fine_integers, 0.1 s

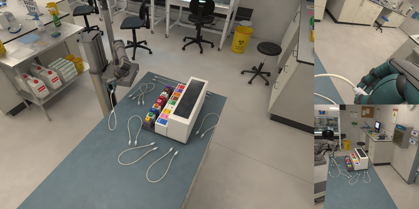R 199 -473 1108, 4 -21 -98, -100 -10 -2, 8, tips 12 29 105, 20 49 106, 5 51 105. Base. Camera 717 -1341 1977, -16 67 -72, 98 22 -1
19859,-47319,110783,22212,-20188,2552,843,1236,2888,10462,2004,4929,10592,502,5052,10529,0,0,0

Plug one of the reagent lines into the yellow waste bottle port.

19925,-49353,119045,20678,-18637,5723,0,1462,4527,9858,1826,3964,10257,468,4363,10222,0,0,0
